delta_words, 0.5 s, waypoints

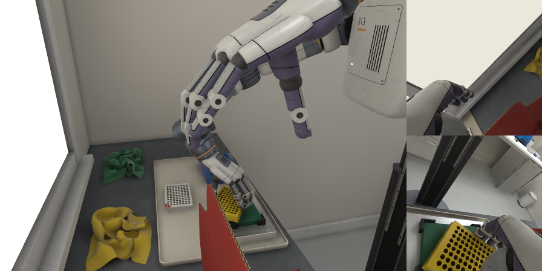R 65 460 655, 1 100 -1, 92 -1 -39, 77, tips 15 4 126, 21 96 127, 4 95 126, -13 96 122, -28 95 107. L 48 114 288, 0 100 0, 100 0 2, 96, tips 15 12 123, 21 -106 124, 4 -106 125, -12 -107 122, -28 -104 102. Base. Camera 535, -1 39 92, 100 1 0

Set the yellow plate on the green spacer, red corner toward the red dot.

R right 27 down 7 away 15 ccw 33 close 15t500521500i500490502m500494500r501496501l500500501 L right 0 B500500500
